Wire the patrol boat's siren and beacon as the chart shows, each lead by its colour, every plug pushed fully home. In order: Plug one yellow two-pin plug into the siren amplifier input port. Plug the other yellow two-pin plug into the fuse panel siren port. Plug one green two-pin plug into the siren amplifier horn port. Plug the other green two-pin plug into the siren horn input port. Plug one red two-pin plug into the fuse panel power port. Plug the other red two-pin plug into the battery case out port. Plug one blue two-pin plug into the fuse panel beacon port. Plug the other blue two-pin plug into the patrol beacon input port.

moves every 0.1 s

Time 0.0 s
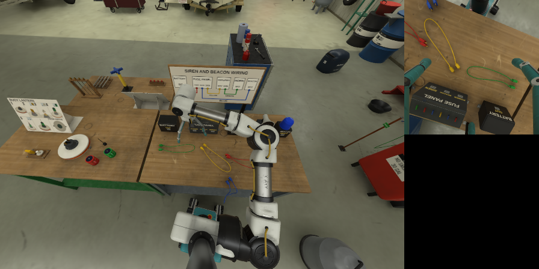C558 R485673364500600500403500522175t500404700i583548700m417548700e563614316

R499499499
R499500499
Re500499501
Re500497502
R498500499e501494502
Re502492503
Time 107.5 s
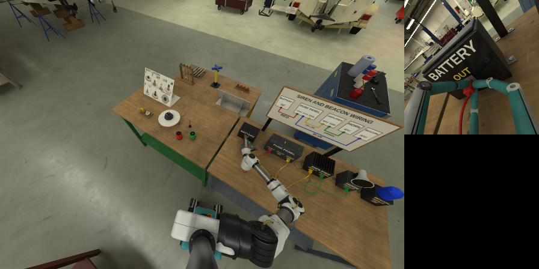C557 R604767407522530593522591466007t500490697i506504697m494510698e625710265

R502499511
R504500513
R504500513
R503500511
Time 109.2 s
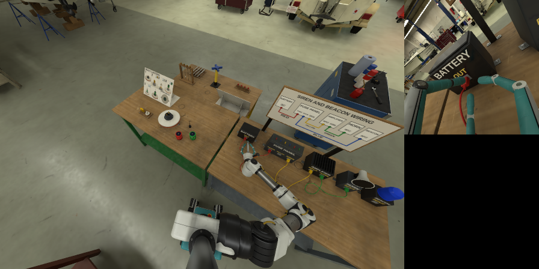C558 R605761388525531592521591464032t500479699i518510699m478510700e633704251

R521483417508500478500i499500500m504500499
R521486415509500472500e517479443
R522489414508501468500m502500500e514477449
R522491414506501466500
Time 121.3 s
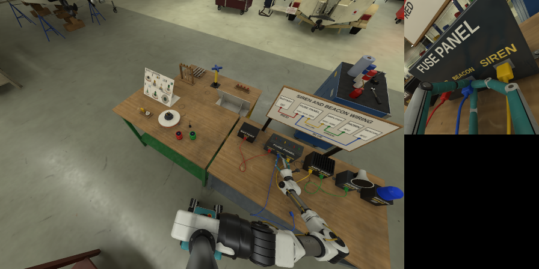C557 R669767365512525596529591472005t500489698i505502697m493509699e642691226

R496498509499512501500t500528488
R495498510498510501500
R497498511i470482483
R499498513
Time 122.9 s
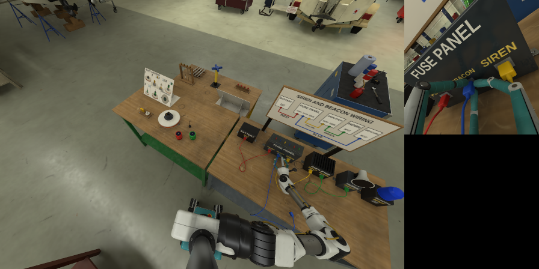C558 R668767365524527593525591467020t500483699i512507698m488512699e642689227

R492492472i513506503m488499502
R496485456500500500500t500499501i508504502m494498501
R503477446500499499500t500501500i505503501m500499500
R505471438496494495500i502502500
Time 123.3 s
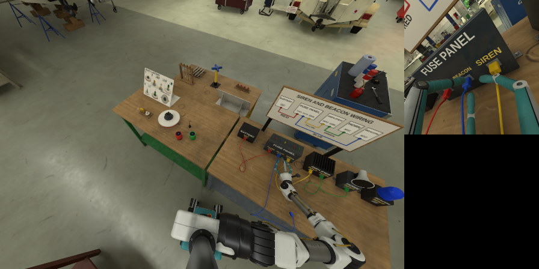C558 R668763351524527593525591467033t500479700i523512701m480510700e645680220

R502470433493488491500i498500500m502500500
R498474433489482485500i496498499
R495479434487478481500i496498499
R495483437487475478500
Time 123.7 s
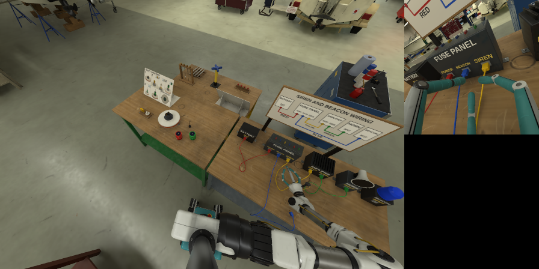C557 R667756330512536593546581463029t500480700i519511700m482510700e647654216

R495487438488473477500
R495489438490473476500
R495492437492473475500
R495493436494474474500
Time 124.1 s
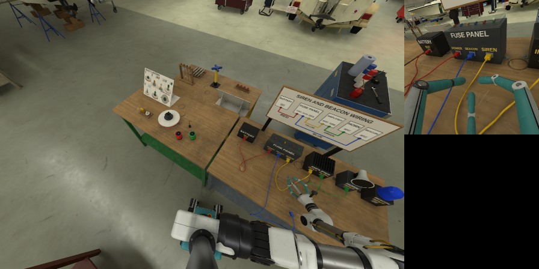C557 R665754310496545589575560473029t500480700i518511700m482510700e646635218

R495495436496474473500
R495497435497475472500
R494499435499476471500
R493501434501478470500
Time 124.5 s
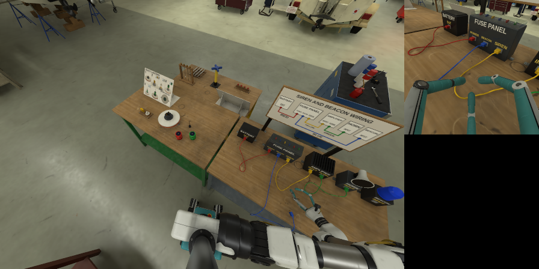C557 R664753289487551585594532495029t500480700i518511700m482510700e644628220

R493502434503480468500
R493505433504482467500
R492507433505484466500
R491511433506487465500
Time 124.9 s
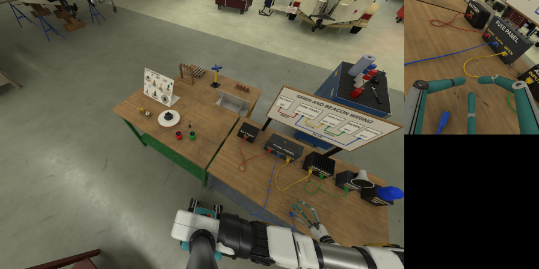C557 R662755268490552585599496515029t500480700i518511700m482510700e644628219

R491514434506490465500
R492518439506493468500
R492521445505496472500
R493521456504498480500
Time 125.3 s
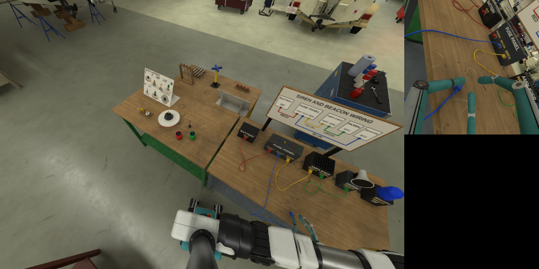C557 R660761249500548588590462521029t500480700i518511700m482510700e646637215

R495519468502499488500
R497512481
hold
hold
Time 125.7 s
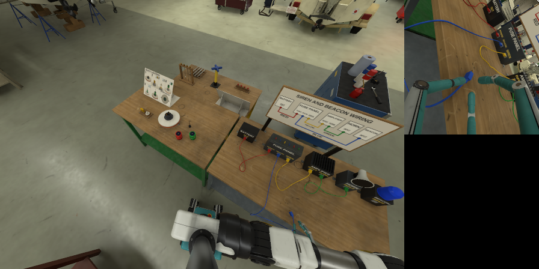C557 R660765243503547588587455521029t500480700i518511700m482510700e646645212

R498500500
hold
hold
R500501508
R502503516500499500500
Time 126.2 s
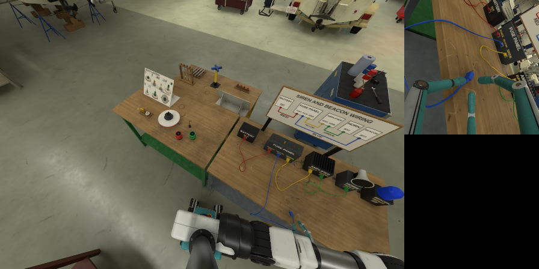C557 R660766244503547588587456521029t500480700i518511700m482510700e646645212

R503505527
R504507533
R501509533500499501500
R498511528
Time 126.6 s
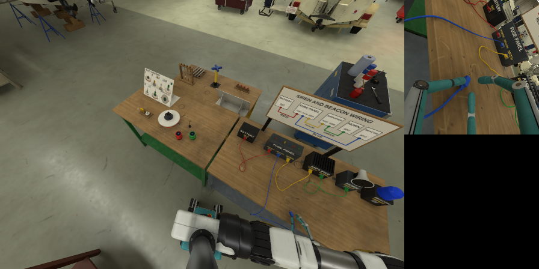C557 R661769253502547588587456522029t500480700i518511700m482510700e646645212

R497513520
R497514512t500503500i497498500m503498500
R498512505t500509500i493496500m508496500
R498509502t500503500i498499500m502499500
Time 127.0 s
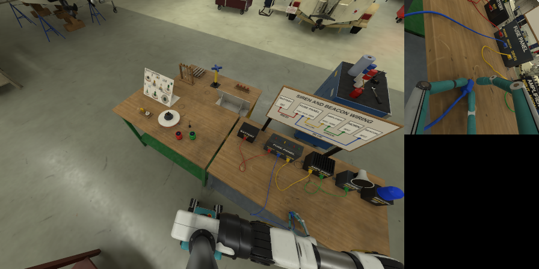C557 R660773257501547588587456522018t500486700i514508700m487508700e646648212

Rt500506498i492495497m509495497
Rt500513495i483490493m517490493
Rt500521492i475485489m526484488
Ri480489491
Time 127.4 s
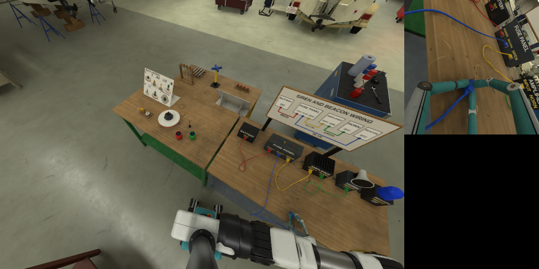C557 R660774257501547588587456522008t500488698i507504697m491507699e646649212

Rt500513496i489493496m515488493
hold
Rm515487493
hold
hold
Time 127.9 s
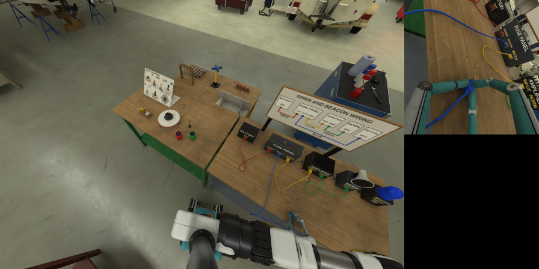C557 R660774257501547588587456522009t500488698i507505697m490507699e646649212

R499490500
R499479500
R499465500m514486493
R498455500
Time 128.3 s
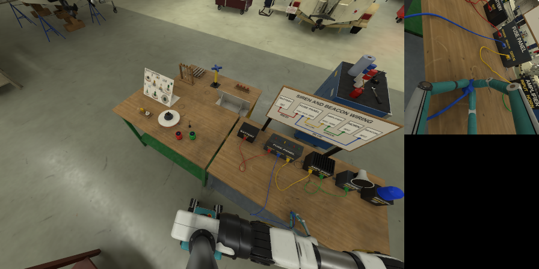C557 R660769257501547588587456522009t500488699i507504697m490507699e646644212

R498450500
R499451500
R499458501
R499468501
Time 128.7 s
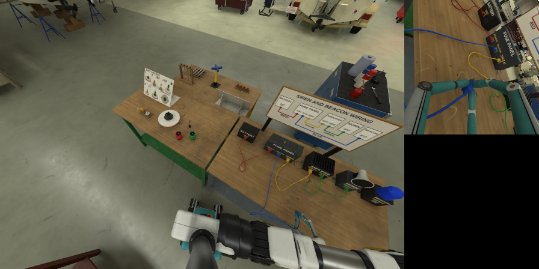C557 R660754257502547588587456522009t500488699i507504697m490507699e644630216

R499480501
R499489500
R499495500i490492495m514486493
hold
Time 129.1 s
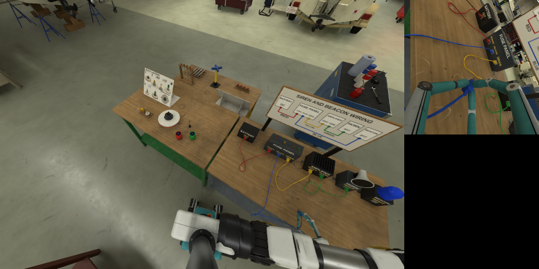C557 R660750257501547588587456522009t500488699i507504697m490506699e643626217

hold
hold
hold
hold
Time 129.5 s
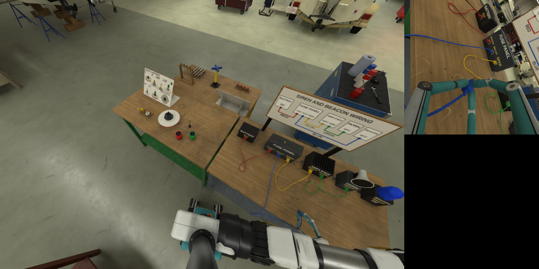C557 R660750257501547588587456522009t500487699i507504697m489506699e643626217

hold
hold
Ri491493496m514485493
hold
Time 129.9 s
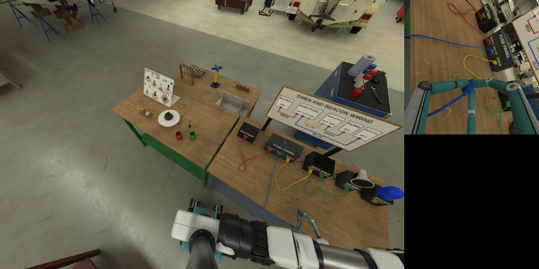C557 R660750257501547588587456522009t500487699i507504697m489506699e643626217

hold
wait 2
Rt499515495i492493496
hold
B499497500
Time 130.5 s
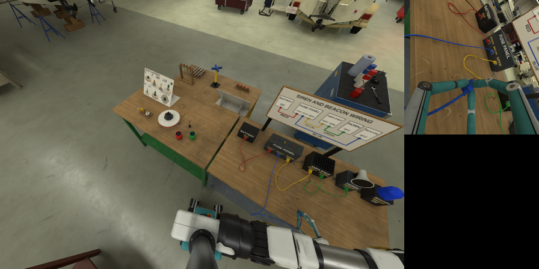C557 R660750257501547588587456522009t500487699i506504697m489506699e643626217

B497492500
B495486500
B493480500
B491475500
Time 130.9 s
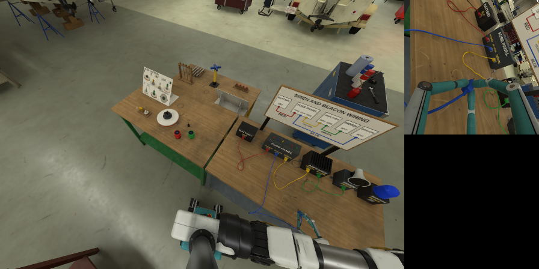C558 R663749257501547588587456522009t500487699i506503697m489506699e645627216

B489470500
Rt499515494i493493497 B487466500
B486462500
B485458500
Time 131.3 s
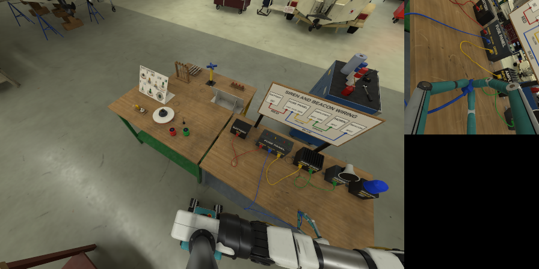C557 R662750257501547588587456522009t500487698i507503697m489506699e643627217

B483454500
B481450500
B480446500
B480443500
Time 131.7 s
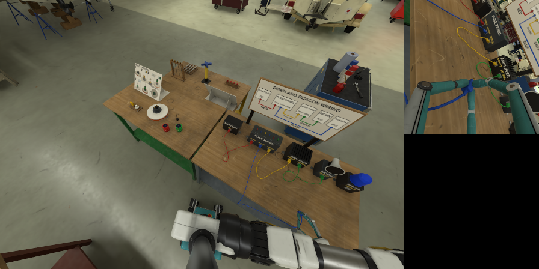C557 R662749257501547588587456522009t500487698i507503697m489506699e643627218

B479441500
B478439500
B477437500
B477436499
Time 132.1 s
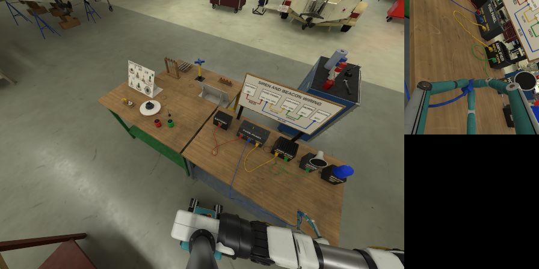C557 R662750257501547588587456522009t500487698i507503697m489506699e642627218

Rt499516495i494494497m514484493 B476435499
B476434500
B476433500
B476434500
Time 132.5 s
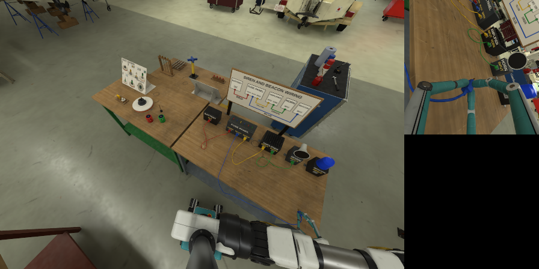C557 R661750257501547588587456522009t500487699i507503697m489505699e641627218

B476435500
B477437500
B478438500
B478440500
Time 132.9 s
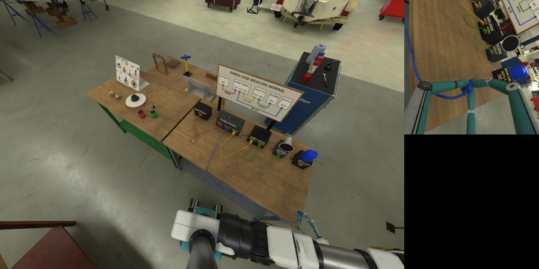C557 R660750257501547588587456522009t500487699i507503697m489505699e641626219

Rt499516494i495494497m515485492 B479442500
B480445500
B481448500
B482452500
